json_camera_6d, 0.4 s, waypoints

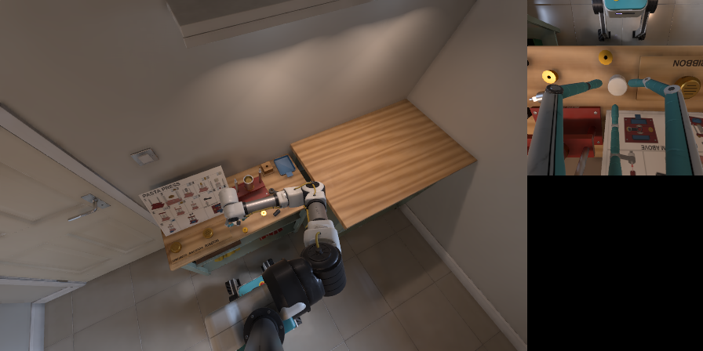R -151 242 1182, 1 49 87, -100 -7 5, 59, tips 0 -35 200, 31 18 200, -31 18 199. Camera 1213, 0 -49 -87
{"arm": {"position": [-0.151, 0.242, 1.182], "rotation": [-0.082, 0.870, -0.487, -0.997, -0.069, 0.045], "gripper": 0.059, "thumb": [0.000, -0.035, 0.200], "index": [0.031, 0.018, 0.200], "middle": [-0.031, 0.018, 0.199]}}

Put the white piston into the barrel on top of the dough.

{"arm": {"position": [-0.154, 0.257, 1.203], "rotation": [-0.082, 0.870, -0.487, -0.997, -0.071, 0.041], "gripper": 0.059, "thumb": [0.000, -0.034, 0.200], "index": [0.030, 0.017, 0.200], "middle": [-0.031, 0.018, 0.200]}}
